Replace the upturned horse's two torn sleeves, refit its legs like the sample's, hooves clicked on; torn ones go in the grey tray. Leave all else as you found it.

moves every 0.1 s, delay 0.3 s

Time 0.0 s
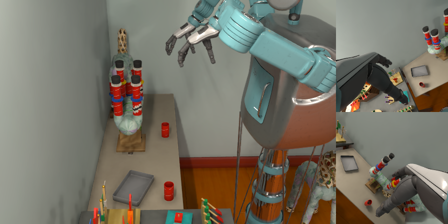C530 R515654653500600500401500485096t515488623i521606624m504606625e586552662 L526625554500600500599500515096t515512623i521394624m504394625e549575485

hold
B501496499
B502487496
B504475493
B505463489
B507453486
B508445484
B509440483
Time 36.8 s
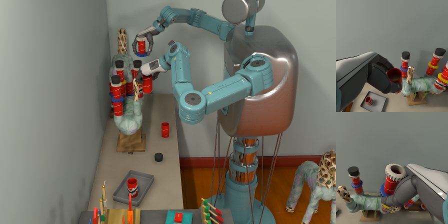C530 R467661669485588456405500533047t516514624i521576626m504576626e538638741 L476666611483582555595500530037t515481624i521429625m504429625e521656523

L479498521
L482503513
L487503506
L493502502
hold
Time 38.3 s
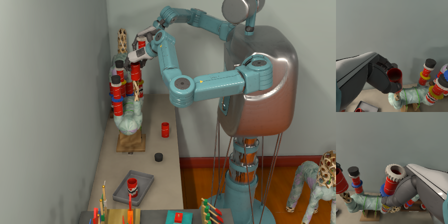C530 R467661669485588456405500533047t515514624i521576626m504576626e538638741 L462662627484582554596500528037t515481624i521429626m504429625e513650542

L500531500
L500530499
L500529500
L500527500
L500522500
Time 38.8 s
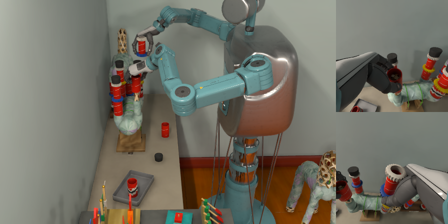C530 R467661669485588456405500533047t515514624i521576626m504576626e538638741 L462678627484583553596500528037t515481624i521429626m504429625e514658541

Rt501512499 L500519500
L500520500e502506499
L500524500
L500527500
L500528500
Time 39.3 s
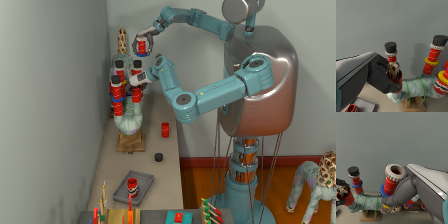C530 R467661669485588456405500533047t515514624i521576626m504576626e538638741 L462691627484583553596500528037t515481624i521429626m504429625e517665540

L500525500
L500520500
L500513500
L500508500t501491498i500505499m501503499
L500504500t500497500i500502500m500501500
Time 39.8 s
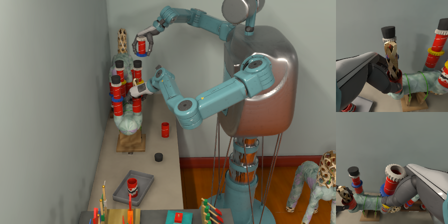C530 R467661669485588456405500533047t515514625i521576626m504576626e538638741 L462704627484583553596500528037t515481624i521429626m504429625e519671540

Lt500501500i500499500m500499500
Lt500501500i500499500
Lt500502500i500498500m500498500
Lt500502500i500498500m500497500
Lt500505500i500493500m500493500
Rt502512499 L500500500t500507500i500490500m500491500
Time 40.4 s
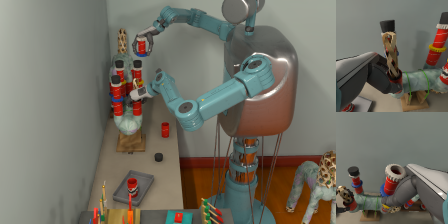C530 R467661669485588456405500533047t515514625i521576626m504576626e538638741 L462707627484583553596500528041t515483624i521427626m504428625e520674540

Lt500504500
Li500496500
R500500499 L501500498t501499500i500500499m500499500
R500500496 L503500492i500501500
R499500490 L506504484m500501500
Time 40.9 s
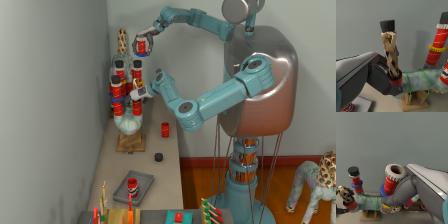C530 R467661669485588456405500533047t516514625i521576626m504576626e538638741 L462707627484583553596500528057t514489624i521417626m504418625e520674540

R498501481 L512514476e511503476
R497501473 L518526474
R496501465 L521537479
R495501462 L523545487501501499500
R495502460e475495472 L523548494501501500500e521523492
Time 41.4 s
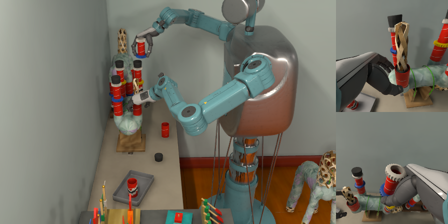C530 R466661664485588456405500533047t516514625i521576626m504576626e535638739 L466711619484583553596501529055t515488624i521418626m504418626e523675534

R495502460 L523550497e520523497
R495503461 L522550499e519523501
R496506462 L520551499501501500500e520523503
R496510464t500512498i500494499m500495498 L519551500e520523505
R496514469 L518550500e520522508
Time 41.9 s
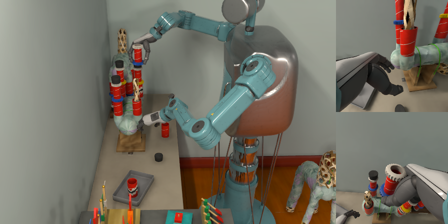C530 R464662643485588456405500533047t516514625i521576626m504576626e522636725 L478736614484583554596500527055t515488624i521418626m504418626e534686527

R497516480 L516549500e518521510
R499515490 L512543500e515517511
R500512497 L507532500e511512509
R500506500 L503521500e507507507
L501512499
